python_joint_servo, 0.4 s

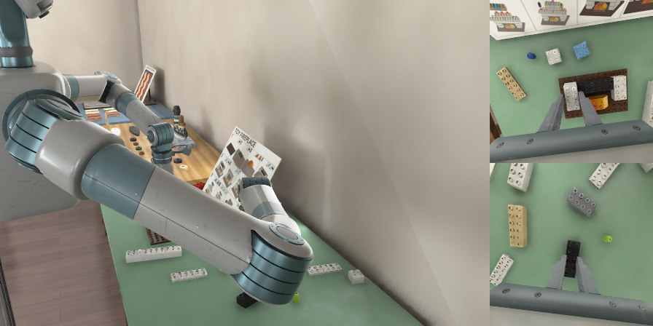R joints 57 51 -80 120 -115 87 55, 478 -254 33, 0 0 -100, 23 -97 0, 24. L joints 82 55 -111 128 68 -72 68, 438 269 50, 0 0 -100, -17 -99 0, 37. Torso joints 725. Base. Camera 19 -996 675, 47 81 -34, 86 -50 0
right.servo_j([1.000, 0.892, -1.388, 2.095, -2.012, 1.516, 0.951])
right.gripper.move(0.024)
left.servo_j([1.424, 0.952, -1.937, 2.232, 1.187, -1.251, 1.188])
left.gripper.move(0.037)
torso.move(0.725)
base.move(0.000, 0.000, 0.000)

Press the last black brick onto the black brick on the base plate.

right.servo_j([1.064, 0.869, -1.360, 2.153, -1.943, 1.595, 0.970])
right.gripper.move(0.000)
left.servo_j([1.492, 1.002, -1.941, 2.287, 1.239, -1.276, 1.159])
torso.move(0.723)
